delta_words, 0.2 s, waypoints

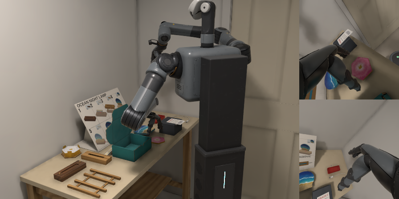R 38 330 1858, 0 100 0, -29 0 96, 96, tips 17 -13 122, 29 106 123, 6 107 125, -13 40 67. L 16 694 1645, -2 100 4, -61 2 -79, 96, tips 17 13 122, 29 -106 123, 6 -107 125, -13 -40 67. Base. Camera 762, -1 29 96, 100 2 0

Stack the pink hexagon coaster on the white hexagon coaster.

R right 0t500500500r500499501 L right 3 down 21 near 1 cw 1t500501501i500500500m500500500r500500500 B500500500
